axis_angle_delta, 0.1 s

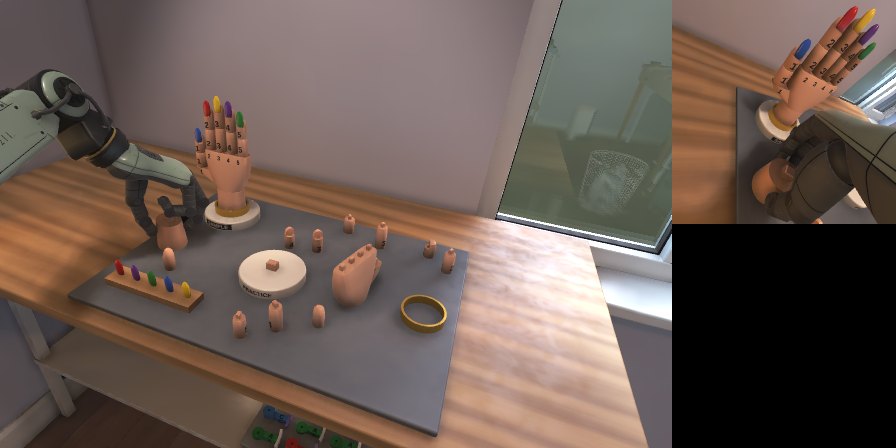R 603 116 813, 0 0 -100, 85 -53 0, 41, tips 19 25 149, 31 85 150, 8 86 149, -13 48 80. Base. Camera 143 -391 1206, 79 32 -52, 40 -91 6

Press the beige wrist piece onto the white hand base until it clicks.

gripper: 2.6; thumb: 0.1 0.4 -0.1; index: -0.1 -0.2 -0.1; middle: 0.0 -0.3 0.0; ring: 0.0 0.1 0.0
